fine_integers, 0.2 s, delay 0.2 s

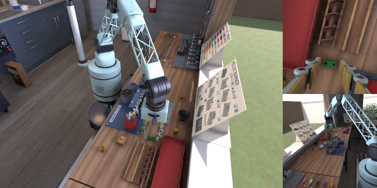R -614 -609 45, 0 -1 -100, -11 99 -1, 50. Base. Camera -1151 -692 823, 72 21 -66, 30 -95 3
-61397,-60880,4514,1694,-31355,119,5007,0,0,0

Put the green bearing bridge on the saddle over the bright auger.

-61271,-60879,2712,1693,-31351,126,5006,1,-3,0
